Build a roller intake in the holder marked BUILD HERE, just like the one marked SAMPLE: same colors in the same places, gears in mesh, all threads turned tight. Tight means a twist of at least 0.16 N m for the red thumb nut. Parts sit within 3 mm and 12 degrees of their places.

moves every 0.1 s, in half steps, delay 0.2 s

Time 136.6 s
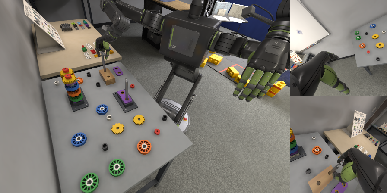C546 R445606429490598483413499548019t515523624i515570626m506543574r490541566l479539560e446552496 L581564331499600500557501582096t515512623i521394624m504394625r487393622l472396602e659558361

Rt500505500i499494500
hold
Ri500493500
Rt500504500i501493500
Rt500504500i501493500
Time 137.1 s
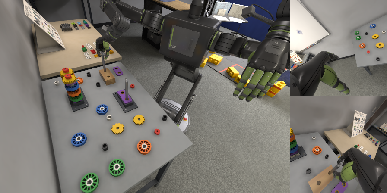C546 R445606429490598483412499548013t515526624i515566626m506543574r490541566l479539560e446552496 L581564331499600500557501582096t515512623i521394624m504394625r487393622l472396602e659558361

Rt500504500i501493500
Rt500504500i501493500
Rt500504500i501493499
Rt500501500i500496499
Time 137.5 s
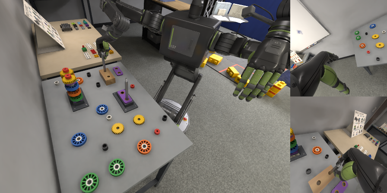C546 R445606429490598483412499548005t515531624i516559626m506543574r490541566l479539560e446552496 L581564331499600500557501582096t515512623i521394624m504394625r487393622l472396602e659558361

Rt501507498i501492497m500500499r500500499l500500499
Rt501513496i502488495m500500497r500500497l501500497
Rt502516495i503486494
Rt501515495m500500497r500500497
